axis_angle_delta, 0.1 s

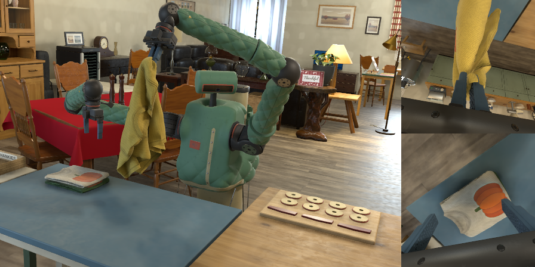R 555 -379 217, 0 0 -100, 35 94 0, 110. L 772 64 594, 57 0 -82, 1 100 0, 7. Base. Camera 2073 886 746, -88 -41 -25, -44 90 6

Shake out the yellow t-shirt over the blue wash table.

right position: 0.0 0.0 0.0
left position: 0.0 0.0 0.0; gripper: 0.6
base: 0.0 0.0 0.0
